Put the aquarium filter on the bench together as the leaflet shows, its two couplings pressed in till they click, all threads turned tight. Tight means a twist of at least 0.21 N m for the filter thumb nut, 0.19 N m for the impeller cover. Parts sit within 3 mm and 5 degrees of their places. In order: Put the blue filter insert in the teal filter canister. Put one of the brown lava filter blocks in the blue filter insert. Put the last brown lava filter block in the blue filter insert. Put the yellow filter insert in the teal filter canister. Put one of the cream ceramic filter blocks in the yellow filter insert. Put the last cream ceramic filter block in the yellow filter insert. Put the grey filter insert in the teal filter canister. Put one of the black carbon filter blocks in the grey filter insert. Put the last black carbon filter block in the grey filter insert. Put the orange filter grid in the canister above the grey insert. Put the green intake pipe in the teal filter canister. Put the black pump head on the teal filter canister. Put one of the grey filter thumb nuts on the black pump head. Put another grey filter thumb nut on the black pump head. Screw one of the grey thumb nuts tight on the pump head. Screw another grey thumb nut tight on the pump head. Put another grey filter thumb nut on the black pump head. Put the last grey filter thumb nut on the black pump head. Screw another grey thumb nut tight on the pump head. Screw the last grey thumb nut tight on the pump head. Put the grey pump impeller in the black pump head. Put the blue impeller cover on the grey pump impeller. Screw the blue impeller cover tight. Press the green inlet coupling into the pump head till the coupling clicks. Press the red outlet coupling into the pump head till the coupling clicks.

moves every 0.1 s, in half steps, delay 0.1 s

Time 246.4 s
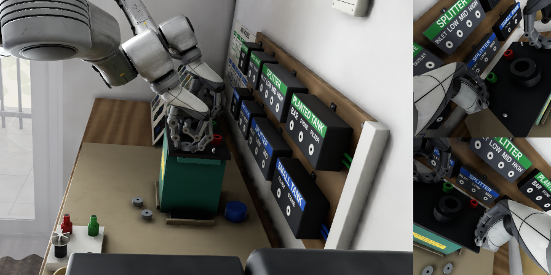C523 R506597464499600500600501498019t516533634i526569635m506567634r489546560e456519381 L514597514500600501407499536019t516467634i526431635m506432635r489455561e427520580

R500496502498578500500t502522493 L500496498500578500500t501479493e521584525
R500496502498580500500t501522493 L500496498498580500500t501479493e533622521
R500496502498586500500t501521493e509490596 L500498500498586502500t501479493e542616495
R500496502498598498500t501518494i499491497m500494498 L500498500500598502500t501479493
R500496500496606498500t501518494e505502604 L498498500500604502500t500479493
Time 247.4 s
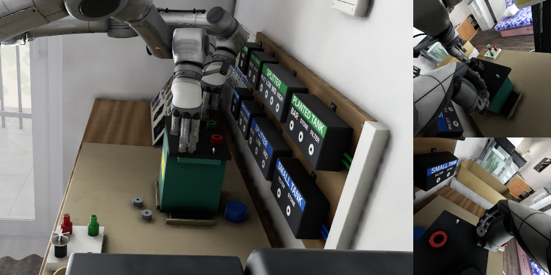C523 R506597465500600500501500400018t516534634i526569635m507568635r489546560e457512425 L515597514501600499533501595019t516466634i525431635m506432635r488453560e445550567

Rt501521493 Lt500480493
Rt501520494 Lt500480493
Rt501519494m499492497 Lt499481493m501509496
Rt501518494i498490496m499493497 L496496496t499481493
Rt500516495i498491497m500494498 L494494494t499480493
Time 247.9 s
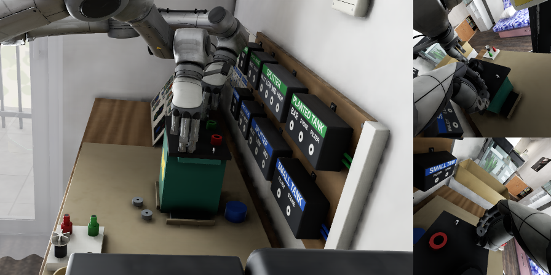C523 R506597465499600499501499400018t516534634i526569635m507568635r489546560e457512425 L515597514500600500533500594019t516467634i525431635m506432635r488453560e445550567

Rt500515495 L494494494t499479493
Rt500517494i499490497m500493497 Lt499479493
Rt500517495 Lt499479493
Rt500518494i498489497 Lt499479493
Rt500512497i499493498m500495498 Lt499486496i499506498m500506498
Rt500503500i500498500m500499500 Lt500497499i500501499m500501499
R498496498500498498500t500499500i500501500m500501500 L496494496500498500500t500501500i500499500m500499500
